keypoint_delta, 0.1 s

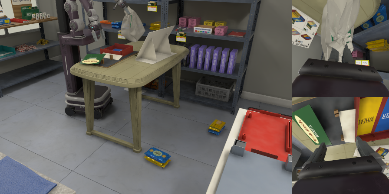R -402 468 2091, 28 95 -15, 49 0 87, 94. L -175 306 2598, 64 76 3, -5 0 100, 15. Base. Camera 1370, 0 45 90, 100 -1 0

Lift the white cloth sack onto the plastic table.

R500500500 L500500500500499494499499507 B500500500
